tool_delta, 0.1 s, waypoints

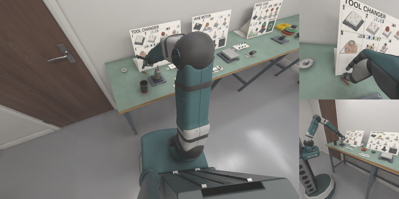R -49 550 648, -41 91 9, 21 0 98, 3, tips 15 34 124, 16 60 125, 6 43 74. Base. Camera 1483, 0 85 52, 100 0 0

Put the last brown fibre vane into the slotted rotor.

R484505527501495496502t500499500i500501500m500500501 B500500500
